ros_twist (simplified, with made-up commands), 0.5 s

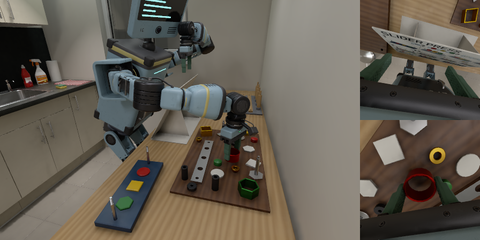R 581 -337 50, 0 0 -100, -50 -87 0, 58. L 289 76 312, 0 0 -100, 0 -100 0, 110. Base. Camera 583 -1018 478, -28 88 -39, 96 29 -3

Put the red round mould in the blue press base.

right_twist: {linear: {x: -0.174, y: -0.087, z: 0.037}, angular: {x: 0.00, y: 0.00, z: 0.00}}
right_gripper: {position: 0.053}
left_twist: {linear: {x: 0.000, y: 0.000, z: 0.000}, angular: {x: 0.00, y: 0.00, z: 0.00}}
left_gripper: {position: 0.110}
cmd_vel: {linear: {x: 0.000, y: 0.000}, angular: {z: 0.000}}
